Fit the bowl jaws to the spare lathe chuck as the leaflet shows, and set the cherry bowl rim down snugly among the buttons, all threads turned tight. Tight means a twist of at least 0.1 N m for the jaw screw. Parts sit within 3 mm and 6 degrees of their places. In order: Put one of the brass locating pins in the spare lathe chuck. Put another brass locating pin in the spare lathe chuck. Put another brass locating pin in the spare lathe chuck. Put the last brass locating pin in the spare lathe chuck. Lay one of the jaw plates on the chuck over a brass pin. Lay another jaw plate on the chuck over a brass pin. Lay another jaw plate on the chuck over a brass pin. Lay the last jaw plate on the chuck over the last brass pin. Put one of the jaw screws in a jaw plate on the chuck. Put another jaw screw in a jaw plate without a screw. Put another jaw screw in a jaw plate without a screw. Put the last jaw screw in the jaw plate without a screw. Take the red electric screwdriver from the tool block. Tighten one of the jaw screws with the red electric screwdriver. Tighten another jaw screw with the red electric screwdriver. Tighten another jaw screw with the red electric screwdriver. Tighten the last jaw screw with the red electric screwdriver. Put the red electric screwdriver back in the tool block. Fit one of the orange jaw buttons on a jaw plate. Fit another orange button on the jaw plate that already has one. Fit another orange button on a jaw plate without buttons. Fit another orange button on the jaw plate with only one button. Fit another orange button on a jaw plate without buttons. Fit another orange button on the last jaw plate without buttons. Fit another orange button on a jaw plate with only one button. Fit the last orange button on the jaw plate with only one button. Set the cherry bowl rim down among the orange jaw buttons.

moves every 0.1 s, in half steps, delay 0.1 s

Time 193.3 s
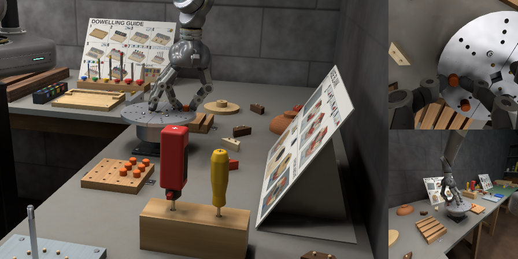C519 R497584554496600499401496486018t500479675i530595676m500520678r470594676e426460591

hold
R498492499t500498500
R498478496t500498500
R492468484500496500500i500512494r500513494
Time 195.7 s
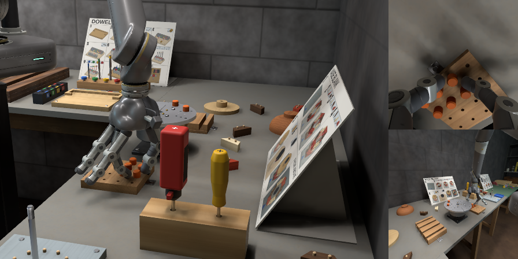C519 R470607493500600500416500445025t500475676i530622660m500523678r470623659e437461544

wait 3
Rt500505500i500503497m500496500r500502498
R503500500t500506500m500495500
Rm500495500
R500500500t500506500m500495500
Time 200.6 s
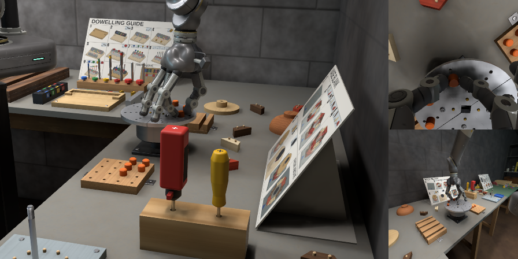C519 R494584540497600498417496445019t500479675i530595676m500521678r470595676e427455579

Rt500496500
R500492500
R500478500
R496464495500502500500i500512494r500512494
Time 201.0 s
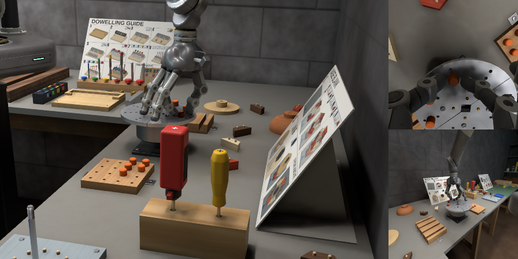C519 R494582540497600498417496445024t500475675i530595676m500522677r470595676e426454579

R492458487500504500500i500517491m500501500r500517491
R478466472500508500500i500517490r500517490
R461480448500514500500i500516489m500501501r500513491
R450492430500520500500i500513490r500510492
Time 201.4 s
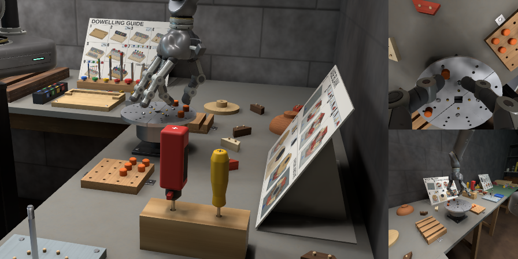C519 R489575534497600498413497451025t500474675i530614665m500523678r470614666e422449577

R442502419501524498500i500510492r500510492
R441518418501524498500i500506495r500507494
R444538423500526500500r500505496
R449556427500526500500
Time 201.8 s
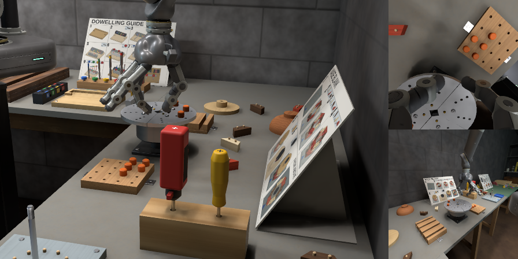C519 R478577518498600499406498466026t500474675i530623658m500523678r470623658e421447571

R450564430501524498500r500502498
R450566432500524497500r500501499
R451568435500524497500
R461566445498520499500
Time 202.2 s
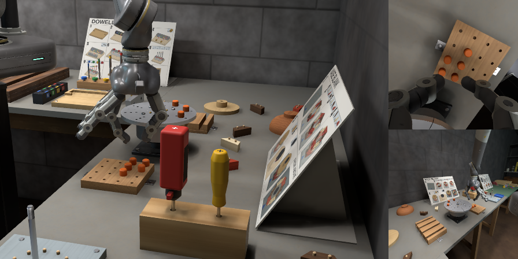C519 R466594501499600500401499487026t500474675i530624657m500523678r470625657e431453558

R472560460498516499500
R484550478
R491536491498502499500
R498522499
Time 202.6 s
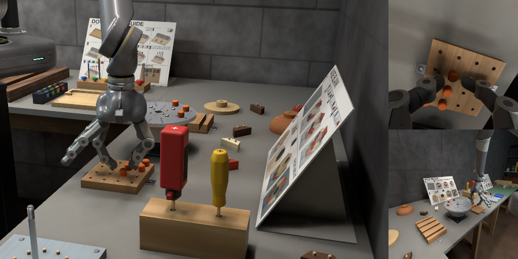C519 R462606495500600500400500494026t500474675i530624657m500523678r470625657e436460551

R500510500
R500504500
hold
hold
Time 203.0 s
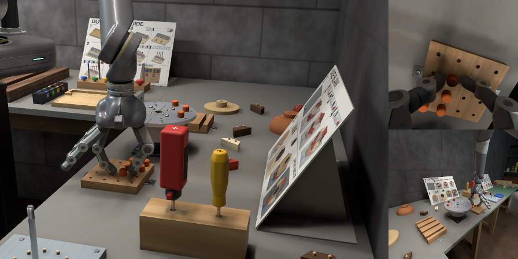C519 R462607495500600500400500494026t500474675i530624657m500523678r470625657e437460551

hold
Rt500504501m500494500
hold
Rt500504500m500494499
Rt500505500m500494500
Rt500506500m500494500
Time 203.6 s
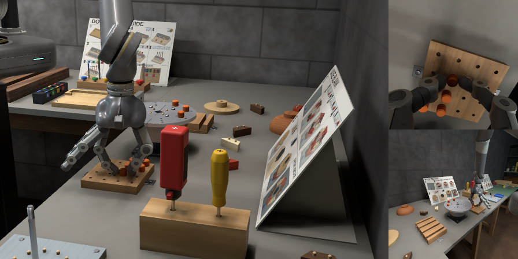C519 R462607495500600500400500494017t500478676i530624657m500518678r470625657e437460551

Rt500502499m500497499
Rt500505498i500496503m500492496r500497503
Rt500508496i500493506m500486493r500493506
R500492500t500509496i500492506m500485493r500493506
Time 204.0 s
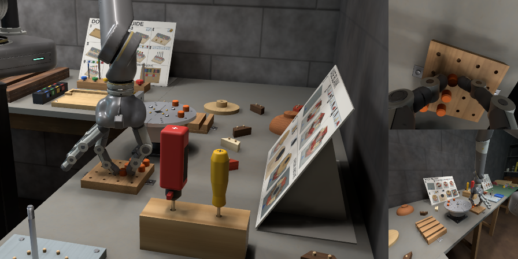C519 R462607495500600500400500494014t500479676i530622659m500516678r470623658e437460551

R500480500t500510496i500492506m500485494r500492506
R500464503i500492506r500492506
R503452507i500492505r500492506
R510444520502500501500i500492505r500492505
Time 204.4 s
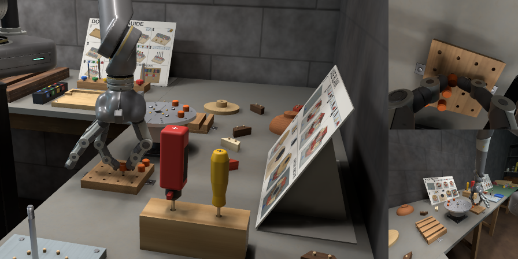C519 R462601495500600500400500494013t500480675i530612666m500515678r470614666e433456554

R520438537i500492505r500492505
R530436551500500503500i500492505r500493504
R535434562499500504500i500492504r500492504
R538438567i500491504
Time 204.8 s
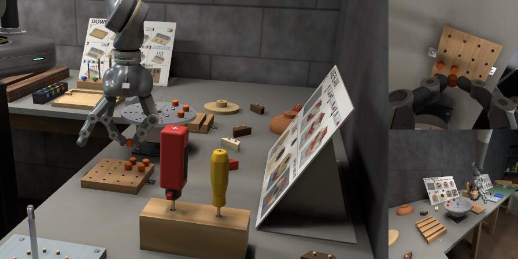C519 R467587504499600500400499494013t500480675i530603672m500515678r470604672e426449565

R540444571500500503500i500493503r500494503
R541460576r500494503
R543480580500500503500
R541498573499500504500
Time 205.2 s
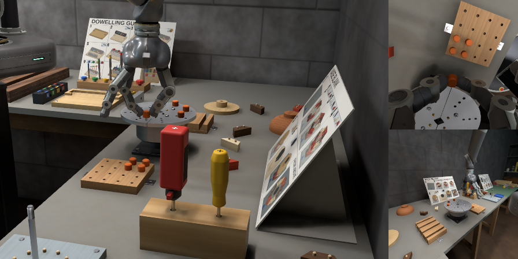C519 R476576521498600500400498494013t500480675i530595676m500515678r470597676e420447576

R533510558500500503500
R520518537
R508518516
R502514504
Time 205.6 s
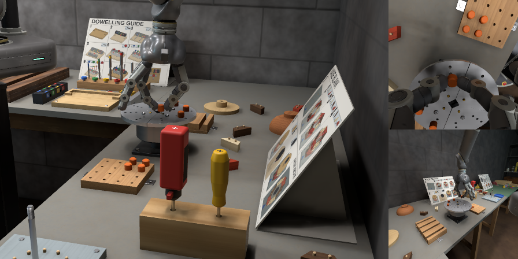C519 R482579532496600499400496495013t500480675i530595676m500515678r470595676e422451581

R500508500
hold
hold
R498504499
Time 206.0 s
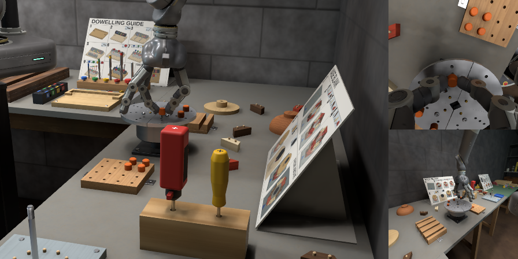C519 R482580532496600500400496495013t500480675i530595676m500515678r470595676e423451581

R498510499
R500512500
R500512500
R500512500
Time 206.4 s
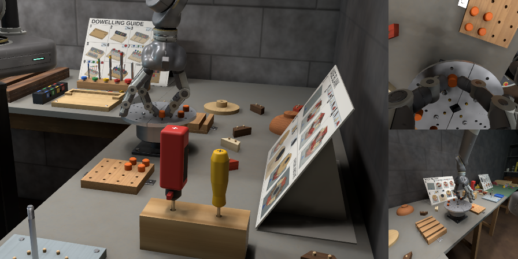C519 R482582532496600500400496495013t500480675i530595676m500515678r470595676e424452581

R500510500
R500506500
hold
hold
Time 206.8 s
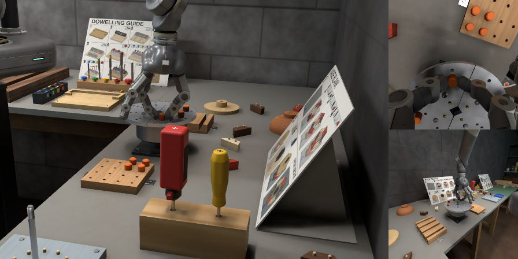C519 R482584532496600500400496494013t500480675i530595676m500515678r470595676e425453581

Rt500505498m500492497
Rt500499500m500499500
R500500500t500498500m500501500
Rt500497500m500502500
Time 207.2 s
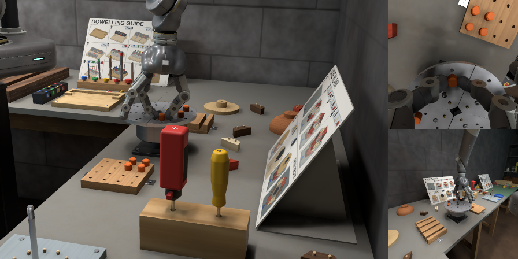C519 R482584532496600500400496494015t500479675i530595676m500517678r470595676e425453581

Rt500496500m500503499
Rt500496500i500502499m500504500r500502499
hold
Rt500497500m500502500
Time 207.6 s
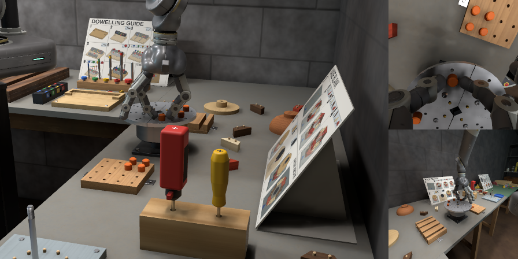C519 R482584532496600500400496494022t500475675i530596675m500521678r470596676e425453581

R498492499
R500480497
R495472487500496500500t500501500i500512494m500501500r500513493
R489470470500488500500i500519489r500517490
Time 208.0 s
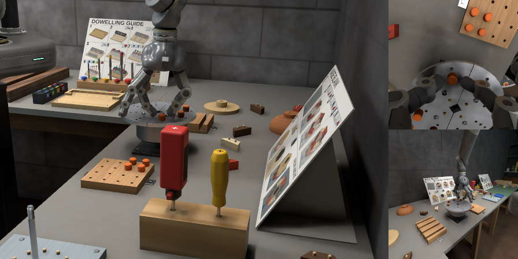C519 R481580531496600500400496493025t500474675i530599674m500521678r470599674e423451580

R483484448501480498500m500501500r500516490
R477504432501472498500i500513491m500501500r500516489
R475530425501468498500i500510493r500512491
R478554428500466497500i500508494r500508493
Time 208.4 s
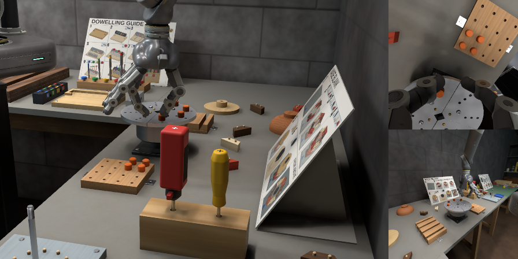C519 R478580519497600500403497476025t500475675i530617663m500522678r470619662e423448573

R478570435500464497500i500506495r500503497
R479576440502466497500r500505496
R483574451502472497500r500505496
R489566467500482497500
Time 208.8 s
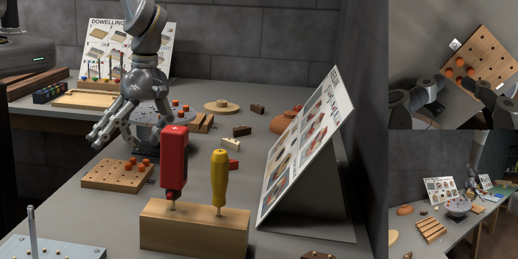C519 R473598503499600501414499449025t500475675i530624657m500523678r470624658e432455555

R493552483500490497500
R496536495
R498522499
R500512500498500499500
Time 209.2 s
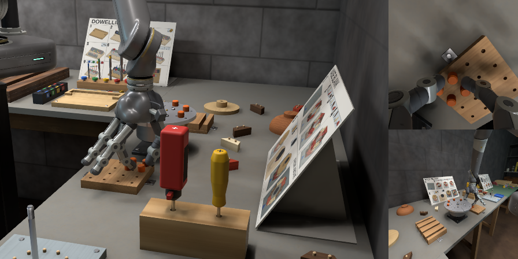C519 R472606501500600501416500445025t500475675i530624657m500523678r470623658e436459550

hold
hold
R500500500
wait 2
Rt500504500m500495500
hold
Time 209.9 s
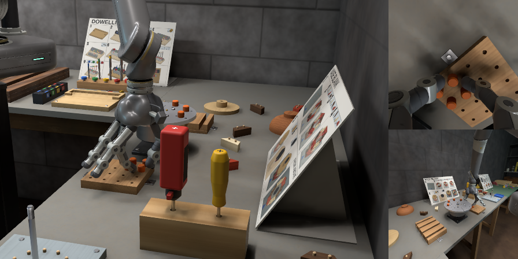C519 R472607501500600500416500445023t500475675i530624657m500522678r470623658e436460550

hold
Rt500504500m500495500
Rm500495500
Rt500499500m500499499
Rt500503499i500498502m500494497r500499500
Rt500507497i500494505m500489495r500496503
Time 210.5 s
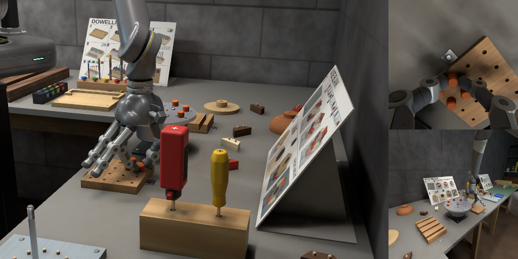C519 R472607501500600500416500445016t500479676i530624657m500517679r470623658e436460550

Rt500509497i500493506m500487495r500493506
Ri500492506r500493505
R500492500i500492506r500495504
R500478500i500492506r500495503
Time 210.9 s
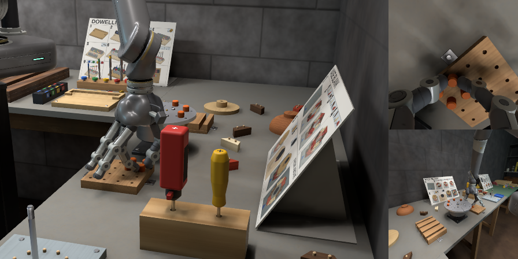C519 R472607501500600500416500445013t500479675i530618663m500516677r470614666e436460550

R499462502t500508497i500492505r500494504
R500450507i500492505
R501442523i500492505r500494504
R501434543500500503500i500492505
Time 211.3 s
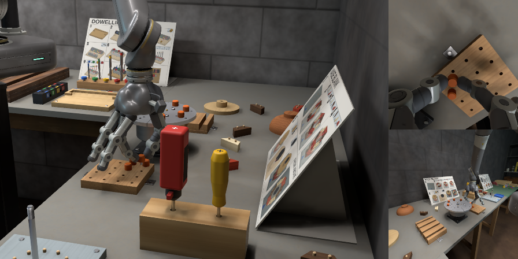C519 R472598503501600500416501445013t500480675i530607670m500516677r470607671e430453554

R504428560i500492504r500497501
R504426570498500503500
R504434577i500495502r500499500
R503450586i500496502r500496502
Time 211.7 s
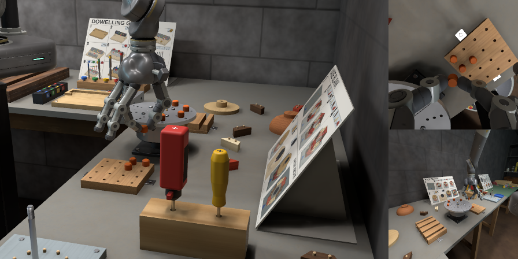C519 R472584514500600499416499446013t500480675i530598675m500516677r470602673e421445563

R504468594r500494503
R507484601499498504500
R506496605
R505500607r500497501
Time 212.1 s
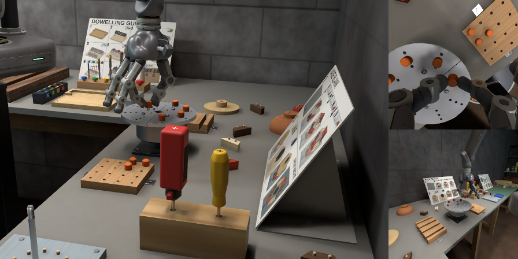C519 R473576538498600498417498445013t500480675i530594676m500516677r470597675e410441577

R503500606
R504500604499500502500
R505506592
R503514571
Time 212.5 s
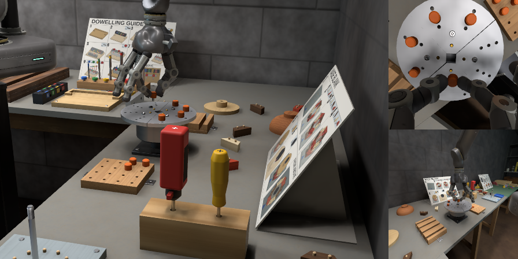C519 R474576558497600498416496445013t500480675i530594677m500516677r470595676e407441585

R501516543
R502518518
R501514506
R500508500
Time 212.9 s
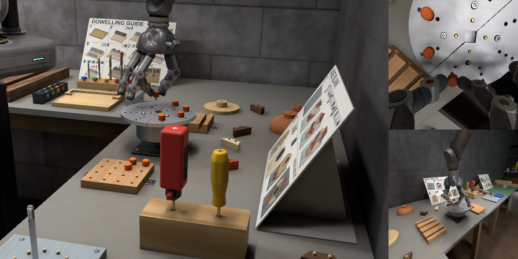C519 R475580569497600497416496445013t500480675i530594677m500516677r470595676e407444590

hold
hold
R500500500
hold
hold
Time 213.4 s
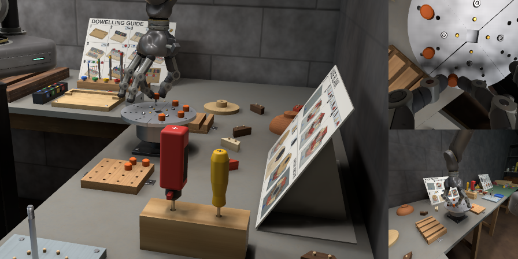C519 R475580570497600498416496445013t500480675i530594677m500516677r470595676e407444590

R500504500
R500508500
R500510500
R500512500
R500512500
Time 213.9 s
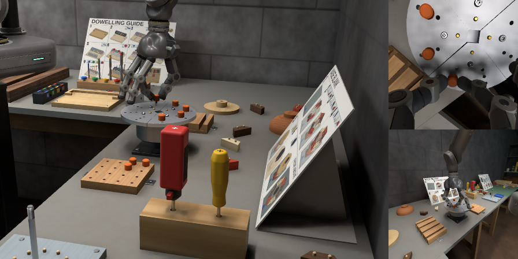C519 R475582570497600498417496445013t500480675i530594677m500516677r470595676e409445591

R499512502
hold
hold
hold
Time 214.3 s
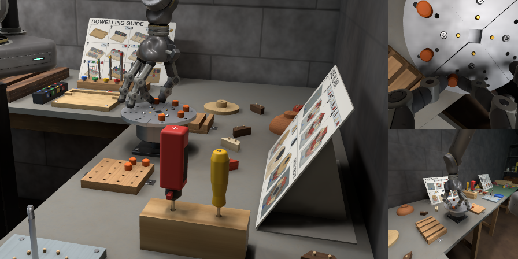C519 R475584570497600498416496445013t500480675i530594677m500516677r470595676e409446591

R500500500t500507498m500491497
Rt500502499m500497499
Rt500499500m500501500
Rt500498500m500502500
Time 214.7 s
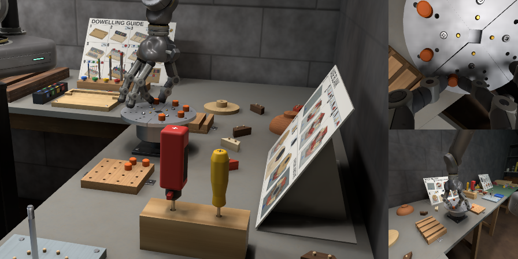C519 R475584570497600498417496445015t500479675i530594677m500517678r470595676e409446591

Rt500496500m500503500
Rt500497500
hold
Rt500498500
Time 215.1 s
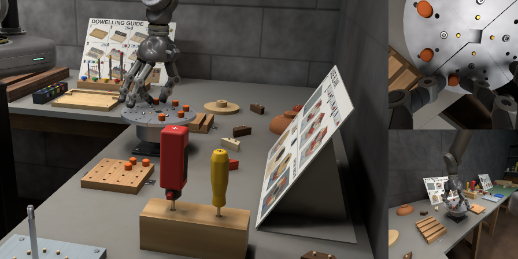C519 R475584570497600498417496445021t500476675i530594677m500520678r470595676e409446591

R500498500
R500486497
R499474492500502500500t500500501i500511494m500501500r500511494
R495470477500506500500i500517491m500502500r500519489
R491472457500508500500i500517490m500502500r500520488
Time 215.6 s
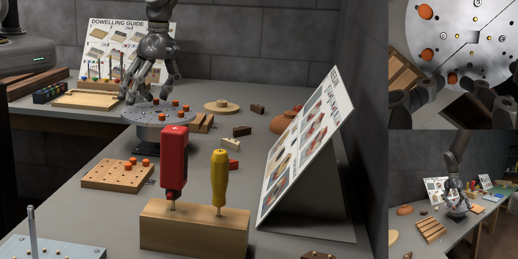C519 R475580568497600498416496446023t500475676i530599674m500521678r470600674e407443589

R488484430500514500500i500516489m500502500r500518488
R486494409501518498500i500514489
R483498400501518498500t500499500r500508494
R482498398500520500500i500507495r500504496
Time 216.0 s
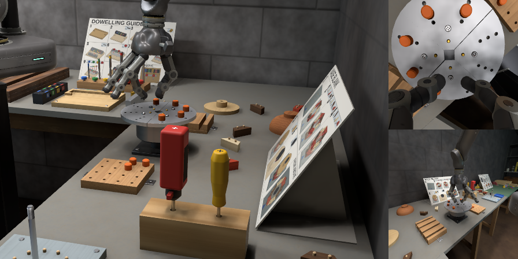C519 R472577552498600499410497456024t500475676i530619661m500523678r470621660e408441581

R482500398500520500500
R482504401501520498500r500501499
R483516404501520498500
R485530411498520499500
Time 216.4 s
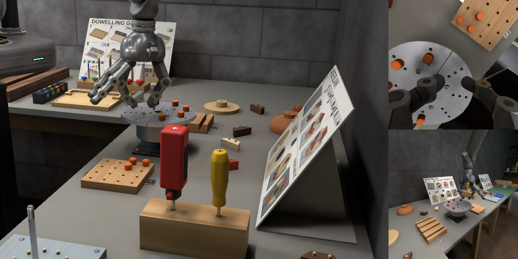C519 R468578529498600500404498471025t500475676i530625657m500523678r470624657e414441572

R487548422498520499500
R487564429500520497500
R487572432500520497500
R489570440498518499500
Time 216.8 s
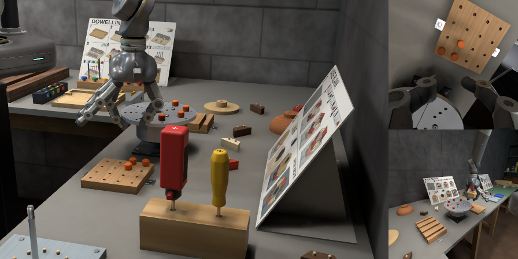C519 R465590512499600500401499486025t500474676i530624658m500523678r470624657e426449563

R491564457498512499500
R496556475500508497500e536538474
R498542489
R498528496
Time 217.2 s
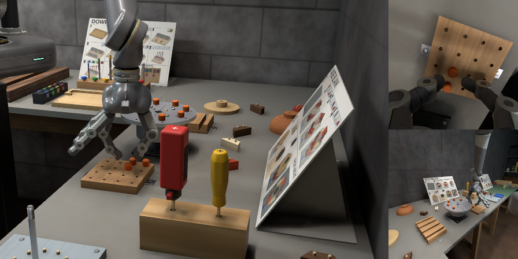C519 R463604503500600501400500495025t500474676i530624658m500523678r470624657e435458557

R500516500
R500508500
hold
hold
